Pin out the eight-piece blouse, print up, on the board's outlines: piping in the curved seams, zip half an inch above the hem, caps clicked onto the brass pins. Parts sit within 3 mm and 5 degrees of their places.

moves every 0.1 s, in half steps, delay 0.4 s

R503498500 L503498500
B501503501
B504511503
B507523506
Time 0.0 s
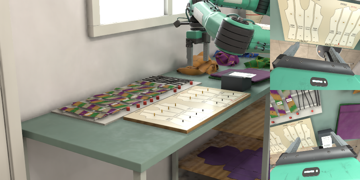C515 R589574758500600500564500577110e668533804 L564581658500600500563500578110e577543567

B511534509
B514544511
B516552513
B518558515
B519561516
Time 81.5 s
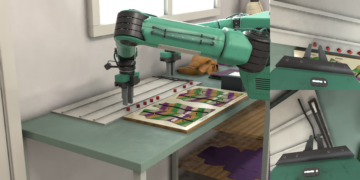C515 R546623793500600499579500562014e639557786 L493625665500600500560500580024e499536578

R502498496 L500500497
hold
R500498497
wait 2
R492506503
R486514508
R489518506
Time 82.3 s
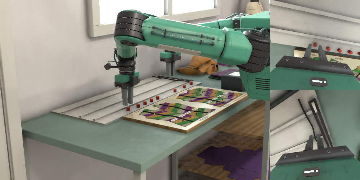C515 R546624793500600500579500561014e639558786 L493625665500600500560500580024e499536578

R497516502
R502510499
R502506499
hold
R502500499
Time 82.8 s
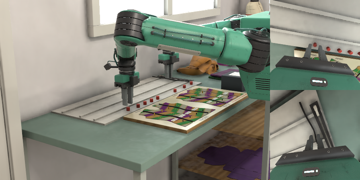C515 R544627795500600500579500561014e636559785 L493625665500600500560500580024e499536578

R502498499500500500486
hold
hold
hold
hold
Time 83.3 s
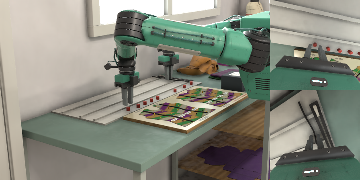C515 R544629795500600500579500561005e636560785 L493625665500600500560500580024e499536578

R502488496e492490499
R505476494
R511468481
R521470466
R532474447
R543480431
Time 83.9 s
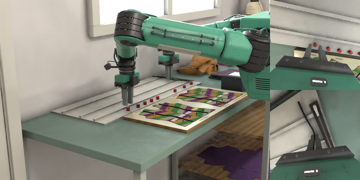C515 R544627794500600500579500561004e636559785 L493625665500600500560500580024e499536578

R552488417
R556494409
R557496408
R557498408e528496504
R556498406e518494501
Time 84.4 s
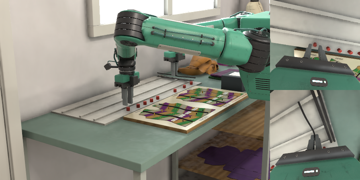C515 R552621782499600500579500561004e643556787 L493625665500600500560500580024e499536578

R556498406
R557500408
R556496409
R556498406
R556500406e492496499
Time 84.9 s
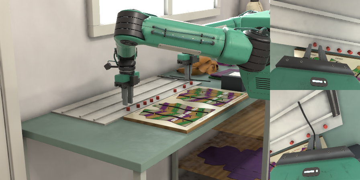C515 R567621757499600500579500561004e653554788 L493625665500600500560500580024e499535578

R552504414e484498499 Le501496504
R545506424
R537508441
R529510455
R517508469
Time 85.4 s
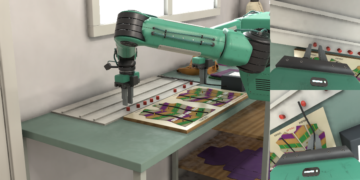C515 R582621733499600500579500561004e655555789 L493625665500600500560500580024e499536578

R511506481
hold
R503500498
hold
hold
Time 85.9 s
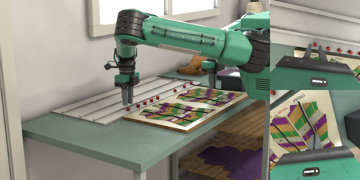C515 R590624720500600500579500561004e651557788 L493625665500600500560500580024e499535579

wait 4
R500504500
R500512500500498500500
R502514499
R502514499
R500514497
R500512497
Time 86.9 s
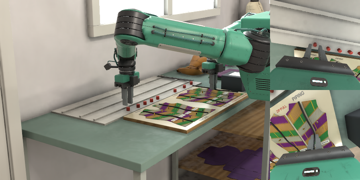C515 R590625720500600500579500562004e651558788 L493625665500600500560500580024e499535579

R502508499
R502502499
hold
hold
R502500499500500500510
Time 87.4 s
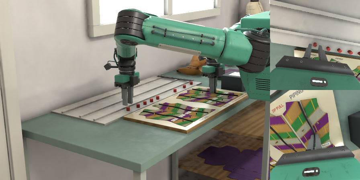C515 R590629720500600500578500562004e650559788 L493625665500600500560500580024e499535579

R502500499500500500508
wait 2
R500494500
R501484502
R496474511
R490470526500498500500
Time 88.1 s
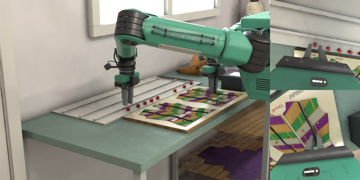C515 R590629720500600500578500562012e650559788 L493625665500600500560500580024e499535579

R481472547500496500520
R474476568500492500500e532482503 Le500500503
R468482586500490500500e531484501
R463490597500490500500
R461498603500490500500
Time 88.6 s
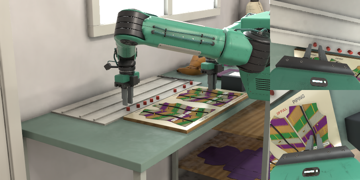C515 R589624723500600500578500563012e653557788 L493625665500600500560500580024e499535579

R461500603503490500500
R458498603503490500500
R458498603501490502500
R460500602501490502500
R460500602501490502500e479496499
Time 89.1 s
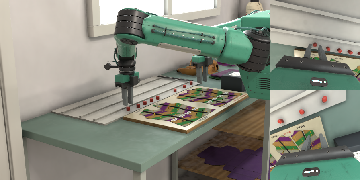C515 R580621746500600499572500569032e661555789 L493625665500600500560500580024e499535579

R462500598503490500500
R463504589503492500500
R471510573501492502500
R478512557501494502500
R485508539
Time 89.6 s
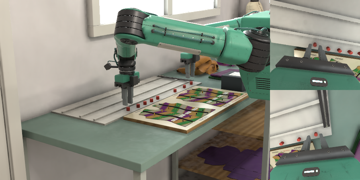C515 R567621777500600499565501576032e658555789 L493625665500600500560500580024e499535578

R490506523502498499500
R495504509
hold
R500498497501500502500
hold
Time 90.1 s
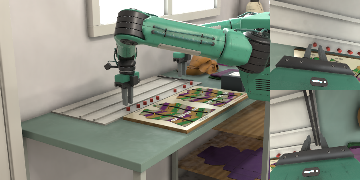C515 R561624794500600500561500579032e653557788 L493625665500600500560500580024e499535578

hold
R502508499
R503518498
R502520496
R500514497
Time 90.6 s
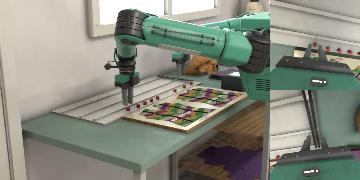C515 R560625794500600500560500580032e652557788 L493625665500600500560500580024e499535578

R502506499
R502502499
hold
hold
R502498499500500500486
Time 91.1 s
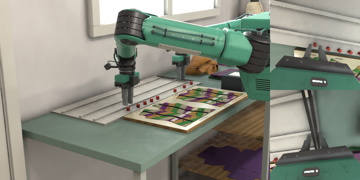C515 R560629794500600500560500580032e652558788 L493625665500600500560500580024e499535578

hold
hold
R500498497
R500496497
R500488497
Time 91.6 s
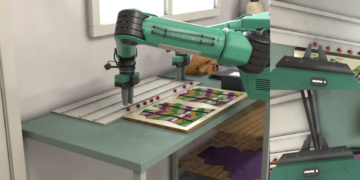C515 R561629794500600500560500580030e652559788 L493625665500600500560500580024e499535578

R502476493
R507470479
R512468463
R519472443
R524476423e516484501
R529484410
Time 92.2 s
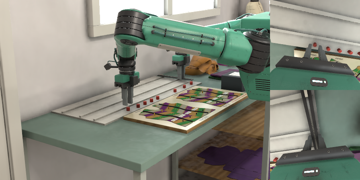C515 R561626793500600500560500580023e653557788 L493625665500600500560500580024e499535578

R531492403
R532498401
R533500399
R533498399
R531498400
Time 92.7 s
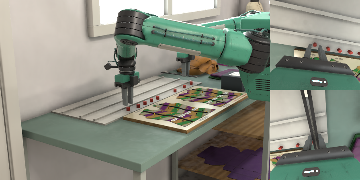C515 R567621775500600501560500580023e658555789 L493625665500600500560500580024e499535578

R531498400
R531498400e474496500
R532498397e466496499
R532498397e458494497
R531500400
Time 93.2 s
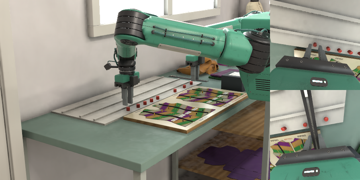C515 R574621751500600501560500580023e658555789 L493625665500600500560500580024e499535578

R531498403
R530506408
R528510418
R520510434
R515510451
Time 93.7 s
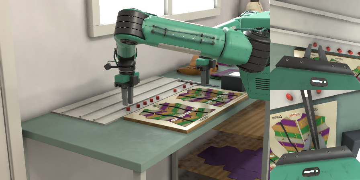C515 R582621724500600501560500580023e648554788 L493625665500600500560500580024e499535579

R511508469
R508506481
hold
hold
hold
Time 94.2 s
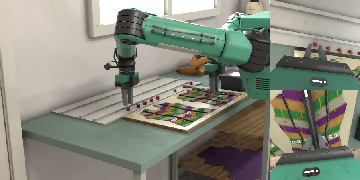C515 R589624704500600501560500580023e633557784 L493625665500600500560500580024e499535579

hold
hold
R501500502
hold
hold
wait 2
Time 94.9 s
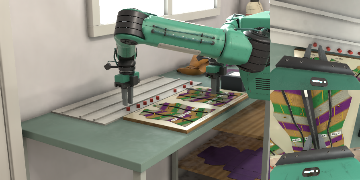C515 R589624702500600500560500580023e631558784 L493625665500600500560500580024e499535579

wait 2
R503502498
R505506496
R503510498500498500500
R502510499
R502510499e498498501
R502510499
R502508499
